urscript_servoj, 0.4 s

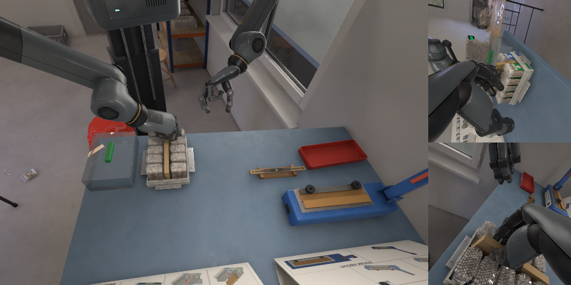R joints 82 71 -110 124 88 -17 0, 445 -86 100, -15 9 -98, 41 91 1, 9, tips 17 34 123, 25 59 125, 6 59 124, -13 42 57. L joints 88 80 -125 131 36 6 -24, 463 93 153, 58 -28 -76, 43 90 0, 52, tips 17 -13 123, 27 -81 125, 6 -81 124, -13 -40 67. Torso joints 773. Camera 869 -224 617, -49 39 -78, 53 84 8
servoj([1.4237, 1.2307, -1.9122, 2.1724, 1.5317, -0.2896, -0.0007]) # right
rq_move(232) # right
set_thumb([0.017, 0.034, 0.123]) # right
set_index([0.025, 0.059, 0.125]) # right
set_middle([0.006, 0.059, 0.124]) # right
set_ring([-0.013, 0.042, 0.057]) # right
servoj([1.5347, 1.4019, -2.1795, 2.2803, 0.6369, 0.1069, -0.4188]) # left
rq_move(117) # left
set_thumb([0.017, -0.013, 0.123]) # left
set_index([0.027, -0.081, 0.125]) # left
set_middle([0.006, -0.081, 0.124]) # left
set_ring([-0.013, -0.040, 0.067]) # left
set_torso([0.773])

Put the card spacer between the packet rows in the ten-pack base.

servoj([1.4195, 1.2277, -1.9137, 2.1690, 1.5242, -0.2859, 0.0027]) # right
rq_move(255) # right
set_thumb([0.018, 0.042, 0.120]) # right
set_index([0.025, 0.054, 0.123]) # right
set_middle([0.006, 0.055, 0.122]) # right
set_ring([-0.013, 0.042, 0.058]) # right
servoj([1.5353, 1.4013, -2.1803, 2.2794, 0.6370, 0.1078, -0.4184]) # left
set_thumb([0.017, -0.012, 0.123]) # left
